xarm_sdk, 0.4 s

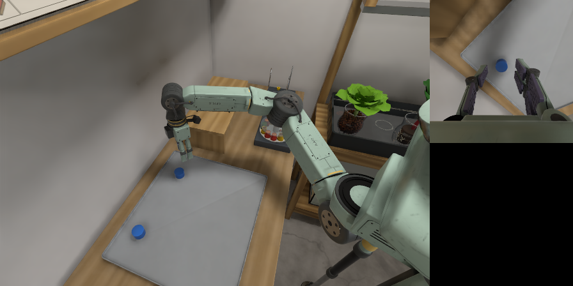R 791 87 134, -1 0 -100, -95 32 1, 55. Base. Camera 295 427 762, 49 -51 -71, -74 -67 -3
arm.set_servo_cartesian([790.8, 87.2, 134.0, 179.6, 0.0, -108.7])
arm.set_gripper_position(387)
base.move(0.0, 0.0, 0.0)

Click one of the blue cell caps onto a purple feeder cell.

arm.set_servo_cartesian([801.3, 119.9, 69.3, 179.9, 0.2, -107.9])
